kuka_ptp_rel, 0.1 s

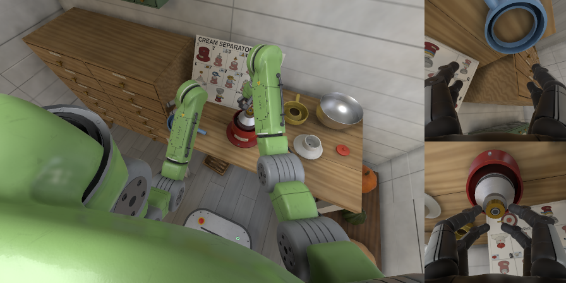R joints -30 29 34 58 115 146 66, 588 60 178, 19 -1 -98, 13 99 1, 43, tips 18 -29 146, 18 30 147, -18 17 144, -18 -18 144. L joints 6 -14 39 100 15 -117 -17, 518 345 141, 41 45 -79, -74 67 -1, 122, tips 18 70 147, 18 -69 147, -18 -69 147, -18 69 147. Torso joints 667. Base. Camera 93 27 735, 44 19 -88, 40 -92 0

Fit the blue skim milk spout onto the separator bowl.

R: GRIP(43.1)
R: SET_middle({middle_x 0.0, middle_y 1.1, middle_z -0.2})
R: SET_ring({ring_x 0.0, ring_y -1.8, ring_z 0.2})
L: PTP_REL {A1 -1.12, A2 -0.51, A3 -0.46, A4 -1.17, A5 -1.51, A6 -0.80, A7 5.18}
L: GRIP(126.1)
L: SET_thumb({thumb_x 0.0, thumb_y 2.9, thumb_z 0.1})
